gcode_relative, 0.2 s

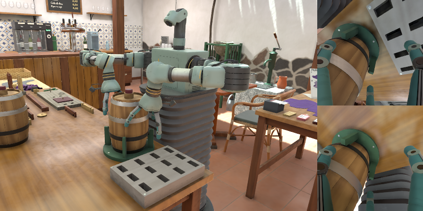R 393 -68 165, 0 25 -97, -87 -48 -12, 142, tips 0 -82 146, 71 41 146, -70 41 146. L 392 194 166, 0 -25 -97, 0 97 -25, 142, tips 0 82 146, 71 -41 146, -71 -41 146. Base. Camera 970 926 545, -63 -72 -30, -76 65 3

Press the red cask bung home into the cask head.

T1 G91 G1 X0.4 Y11.4 Z-0.2
T2 G91 G1 X0.1 Y-11.6 Z-0.4
